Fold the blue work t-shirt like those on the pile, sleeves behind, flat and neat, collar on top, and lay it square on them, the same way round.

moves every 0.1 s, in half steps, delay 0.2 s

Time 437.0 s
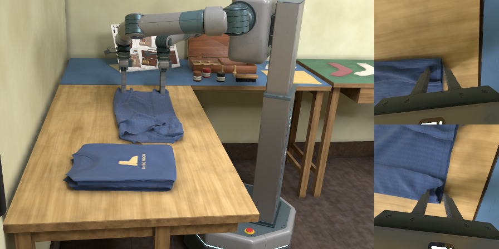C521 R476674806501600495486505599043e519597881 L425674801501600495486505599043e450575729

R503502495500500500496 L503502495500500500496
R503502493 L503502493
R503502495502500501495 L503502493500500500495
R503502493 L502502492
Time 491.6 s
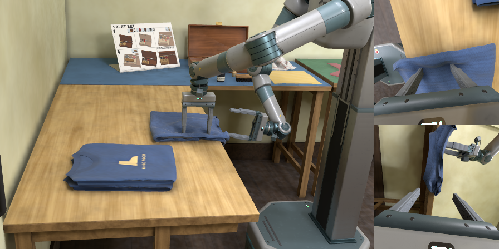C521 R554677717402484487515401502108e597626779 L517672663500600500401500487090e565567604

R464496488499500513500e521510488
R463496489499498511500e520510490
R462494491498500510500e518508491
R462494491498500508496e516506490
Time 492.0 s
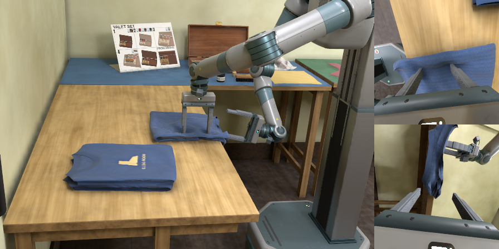C521 R549677715403478487522402503105e600628777 L517672663500600500401500487090e565567604

R462492491498500508500e507504485
R463490494500500509476
R471480495
R481472498500500500483
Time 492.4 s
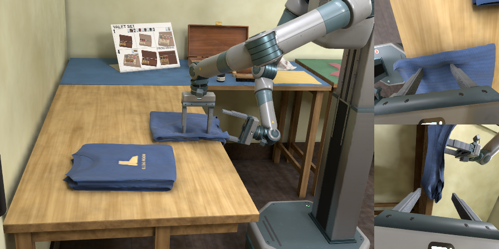C521 R543676714405473488527404504101e602629776 L517672663500600500401500487090e565567604

R492470498502500492500
R496472500502500486492
R496478500503500479500
R493482501503500479496
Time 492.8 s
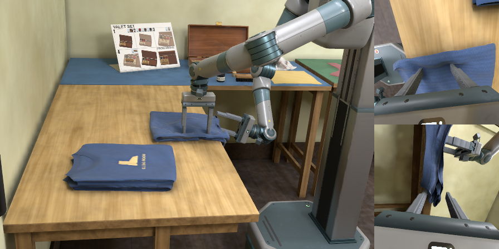C521 R539673713405472488528404504060e600628777 L517672663500600500401500487090e565567604

R490486498503498479500
R490490498502498481500
R487492499500498485500
R490494498501500489500
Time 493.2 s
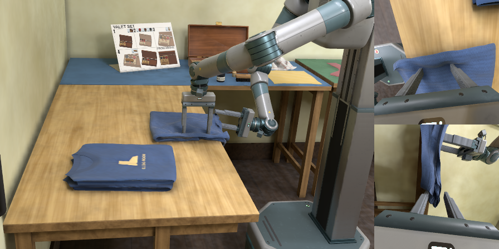C521 R537670713402483487517401502048e597625785 L517672663500600500401500487090e565567604

R492496498
R498498499501500498497
R500498500
hold
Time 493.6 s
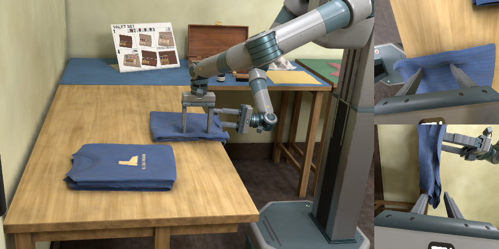C521 R535669713401491487509400501048e595623788 L517672663500600500401500487090e565567604

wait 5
R501498498
hold
hold
hold
hold
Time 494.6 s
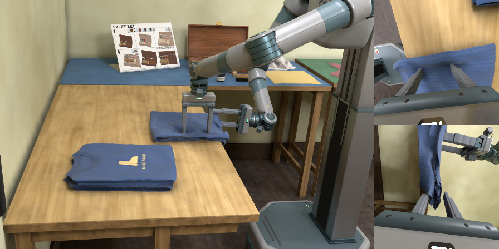C521 R535669713401491487509400501045e595623788 L517672663500600500401500487090e565567604

R500502500501500498493
R500506500500500496485
R500508500501500494500
R500510500501500494492
R500510500501500494500
